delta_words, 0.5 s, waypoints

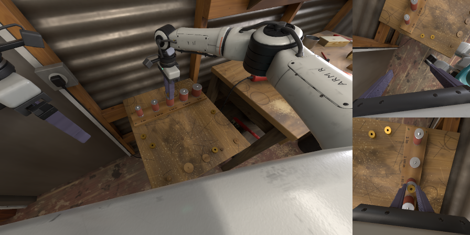R -34 427 447, 0 100 0, -44 0 90, 34. L -307 285 169, 0 100 0, 88 0 -47, 128. Base. Head -12 55. Camera 1274, 0 82 57, 100 0 0

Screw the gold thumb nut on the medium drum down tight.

R left 1 ccw 63 L right 0 E499500
